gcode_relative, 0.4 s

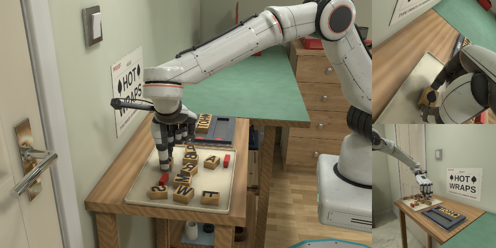R 601 224 834, 0 -1 -100, 19 -98 1, 21, tips 21 36 177, 21 95 178, 10 61 92, -14 58 82, -30 58 74. Base. Camera 286 1058 1320, 27 -88 -39, -96 -29 -1

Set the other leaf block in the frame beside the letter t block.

G91 G1 X-0.8 Y-6.2 Z28.9 A0.0 B0.0 C2.0 S6.6
M100 (middle) 0.1 2.4 -2.4
M100 (ring) -0.6 1.0 -0.9
M100 (little) -0.3 0.5 -1.0
